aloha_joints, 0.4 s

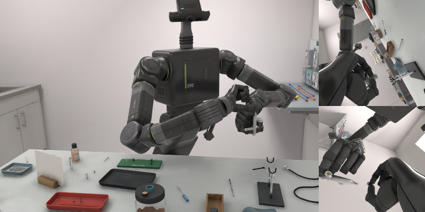R joints 39 31 -27 96 132 -70 -134, 441 -42 257, 42 90 -12, -84 43 32, 0, tips 17 36 106, 19 53 108, 6 43 71, -10 41 63, -21 40 57. L joints 51 37 -72 122 21 -30 -40, 446 -45 150, 90 -33 -29, 35 94 1, 0, tips 18 -35 106, 19 -55 108, 7 -45 62, -11 -43 55, -23 -42 51. Torso joints 369. Base. Camera 1106 -824 502, -83 50 -24, 52 85 -4
[0.889, 0.646, -1.252, 2.127, 0.360, -0.518, -0.696, 0.00, 0.018, -0.035, 0.106, 0.019, -0.055, 0.108, 0.007, -0.045, 0.062, -0.011, -0.043, 0.055, -0.023, -0.042, 0.051, 0.684, 0.549, -0.469, 1.678, 2.312, -1.227, -2.346, 0.00, 0.017, 0.036, 0.106, 0.019, 0.053, 0.108, 0.006, 0.043, 0.071, -0.010, 0.041, 0.063, -0.021, 0.040, 0.057, 0.369, 0.000, 0.000, 0.000]

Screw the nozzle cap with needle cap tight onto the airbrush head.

[0.888, 0.646, -1.251, 2.129, 0.359, -0.520, -0.696, 0.00, 0.021, -0.055, 0.095, 0.024, -0.034, 0.091, 0.007, -0.045, 0.062, -0.011, -0.043, 0.055, -0.022, -0.042, 0.050, 0.807, 0.416, -0.491, 1.412, 2.331, -1.601, -2.681, 0.00, 0.018, 0.038, 0.106, 0.019, 0.052, 0.107, 0.006, 0.044, 0.070, -0.010, 0.041, 0.063, -0.021, 0.040, 0.057, 0.369, 0.000, 0.000, 0.001]
